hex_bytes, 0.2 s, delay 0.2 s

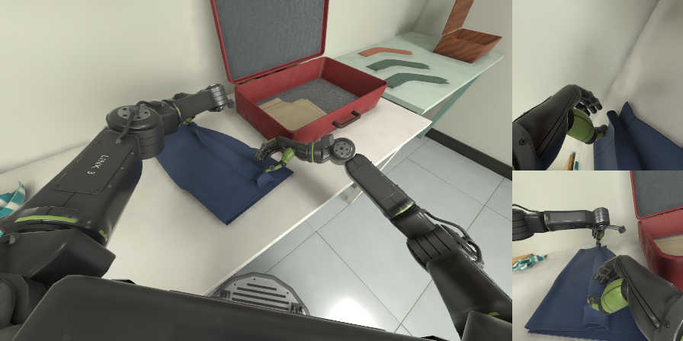R 23 427 369, -79 52 -33, -48 -20 85, 32, tips 15 24 124, 21 70 125, 4 70 125, -13 71 122, -28 73 109. L -296 442 619, -62 78 -13, 54 30 -79, 32, tips 15 -24 124, 21 -70 126, 4 -70 126, -13 -71 122, -28 -72 110. Base. Head 9 52. Camera 498, 0 79 62, 100 0 0

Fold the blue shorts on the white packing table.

8217EF6ED80B7498048A77FF7D680080083580080083580080083C8007FF8358008437B47147DF88082C8EB7FF81C8008007D38008007D88008007D78008007DA800800800800800800
